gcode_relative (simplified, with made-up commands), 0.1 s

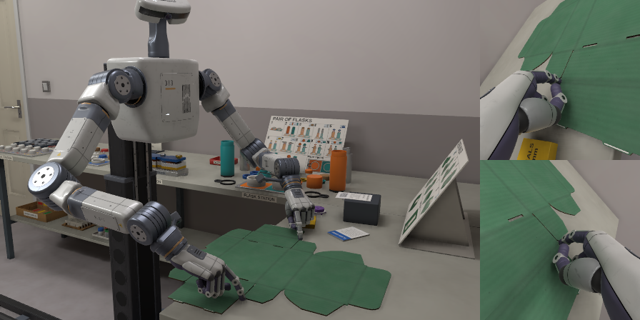R 563 -394 798, 15 6 -99, 91 39 16, 0, tips 33 78 95, 28 109 121, 6 40 64, -10 38 59, -22 37 54. L 539 72 798, 11 -10 -99, -74 66 -15, 0, tips 33 -78 94, 29 -111 121, 6 -40 64, -10 -38 59, -22 -37 55. Base. Camera 1060 -1052 1280, -53 82 -20, 84 55 0

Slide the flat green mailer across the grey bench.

T1 G91 G1 X-3.5 Y-1.2 Z0.0 A-0.1 B0.2 C1.4 S0.0
T2 G91 G1 X-1.4 Y0.4 Z0.0 A0.0 B-0.2 C-0.9 S0.0
